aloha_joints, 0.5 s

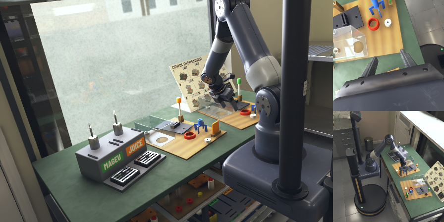R joints 18 44 96 -47 42 -70, 457 -244 116, -3 -50 -86, -100 3 1, 66. Torso joints 586. Base. Camera -348 718 620, 75 -55 -37, -62 -77 -13
[0.317, 0.761, 1.681, -0.817, 0.728, -1.226, 0.60, 0.586, 0.000, 0.000, 0.000]

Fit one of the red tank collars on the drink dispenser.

[0.551, 0.851, 1.591, -1.229, 0.451, -1.351, 0.60, 0.586, 0.000, 0.000, 0.000]
